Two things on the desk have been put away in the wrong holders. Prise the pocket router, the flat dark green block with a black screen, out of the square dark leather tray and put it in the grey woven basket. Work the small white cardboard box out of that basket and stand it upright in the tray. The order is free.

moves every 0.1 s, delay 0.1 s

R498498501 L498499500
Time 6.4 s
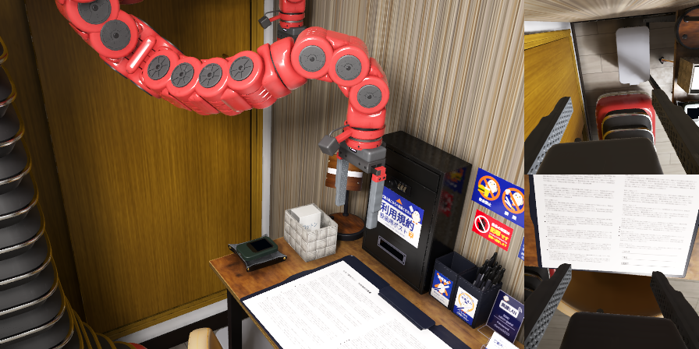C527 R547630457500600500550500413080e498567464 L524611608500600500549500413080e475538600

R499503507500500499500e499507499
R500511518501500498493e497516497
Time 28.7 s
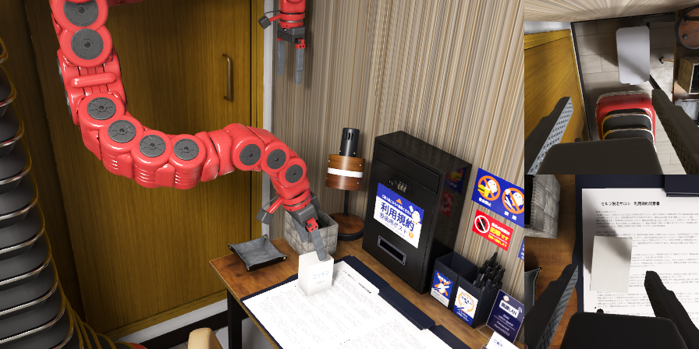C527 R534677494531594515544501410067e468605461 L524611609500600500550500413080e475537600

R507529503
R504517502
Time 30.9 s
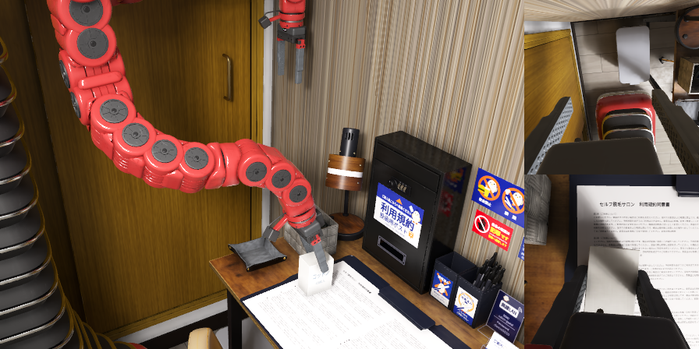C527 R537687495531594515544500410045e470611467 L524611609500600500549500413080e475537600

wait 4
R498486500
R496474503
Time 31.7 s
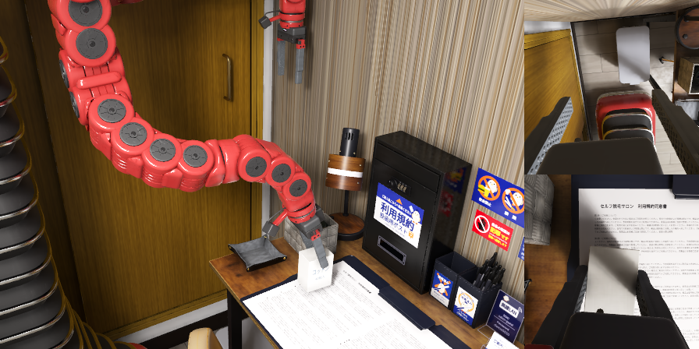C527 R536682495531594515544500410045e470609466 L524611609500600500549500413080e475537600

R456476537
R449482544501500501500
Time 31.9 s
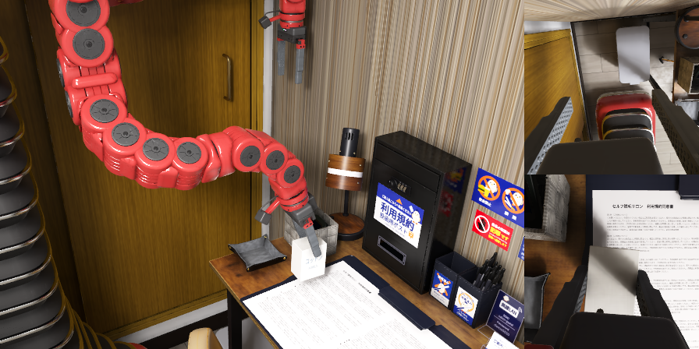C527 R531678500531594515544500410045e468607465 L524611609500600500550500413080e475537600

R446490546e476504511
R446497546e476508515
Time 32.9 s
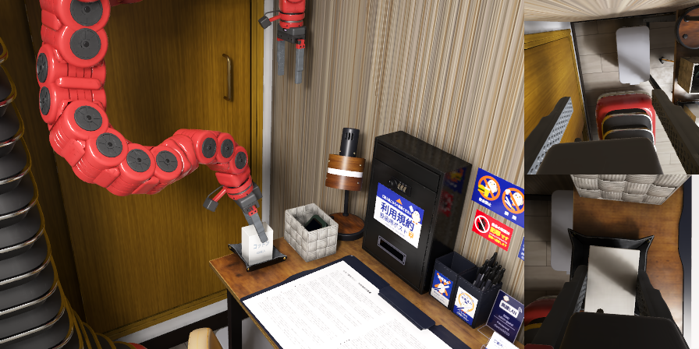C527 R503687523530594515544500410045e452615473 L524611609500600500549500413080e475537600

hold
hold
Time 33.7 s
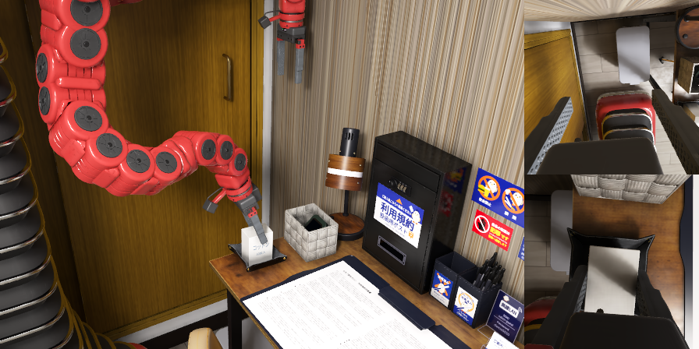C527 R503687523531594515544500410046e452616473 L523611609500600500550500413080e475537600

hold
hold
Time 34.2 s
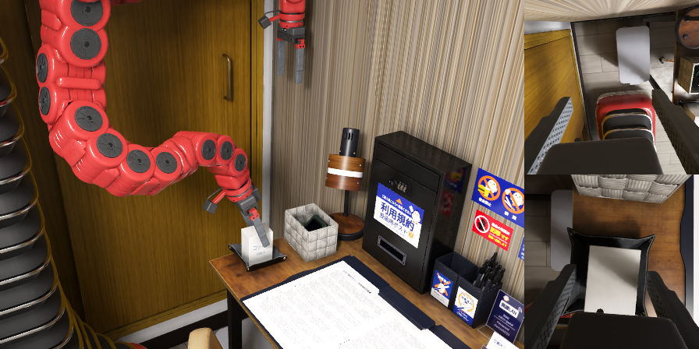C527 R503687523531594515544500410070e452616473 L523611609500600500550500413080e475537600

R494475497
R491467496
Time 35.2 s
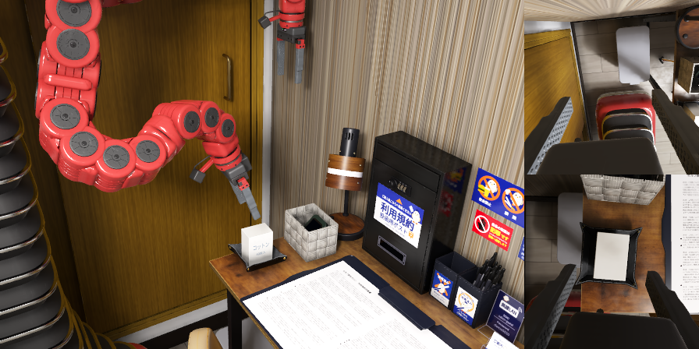C527 R497666520531594515544500410070e447608469 L523611609500600500549500413080e475537600

hold
hold
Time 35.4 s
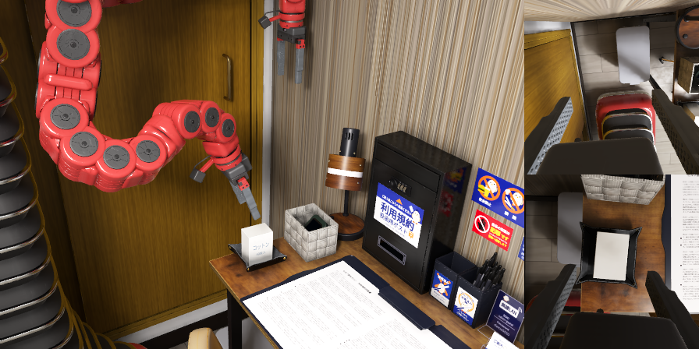C527 R497666520531594515544500410070e447608469 L524611609500600500549500413080e475537600

hold
hold
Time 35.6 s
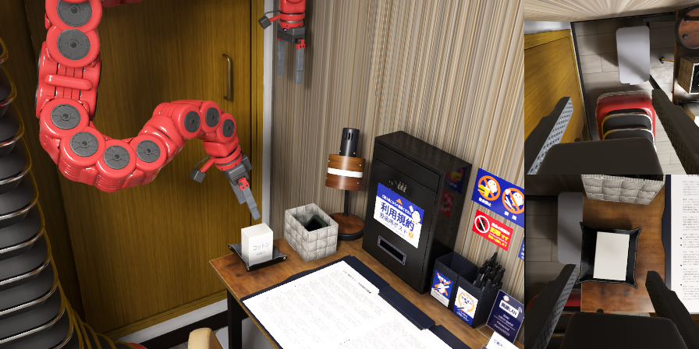C527 R497666520531594515544500410070e447608469 L524611609500600500549500413080e475537600

hold
hold
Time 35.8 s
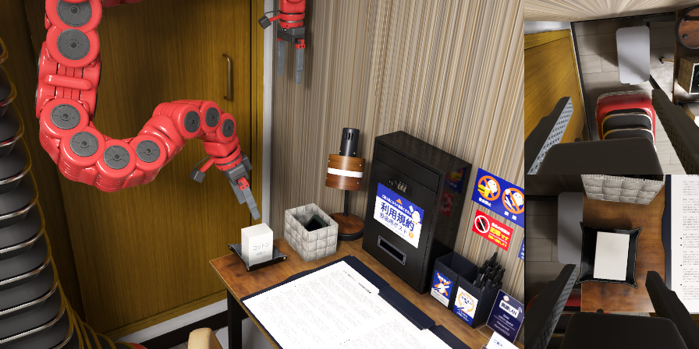C527 R497666520531594515544500410070e447608469 L523611609500600500549500413080e475537600

hold
hold
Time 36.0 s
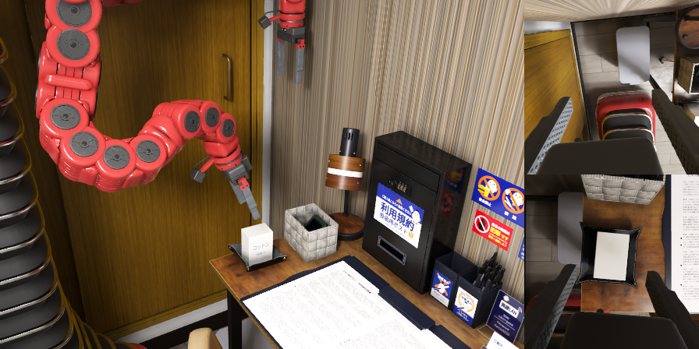C527 R497666520531594515544500410070e447608469 L523611609500600500550500413080e475537600

done
